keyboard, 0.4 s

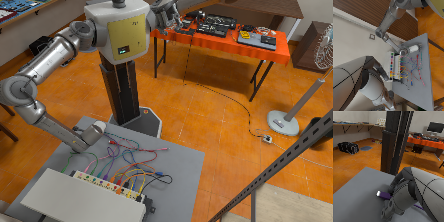R -384 920 607, -43 90 10, 28 3 96, 11, tips 17 31 122, 18 70 122, 7 47 80, -11 44 72. L 36 357 720, 31 86 -40, 87 -8 49, 17, tips 16 -28 122, 17 -74 123, 7 -47 80, -11 -44 71. Base. Camera 923, 3 76 65, 100 -4 0

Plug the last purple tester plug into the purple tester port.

R> w1 x6 thumb 1 5 -1 index 1 -4 0 L> x2 index 0 2 0
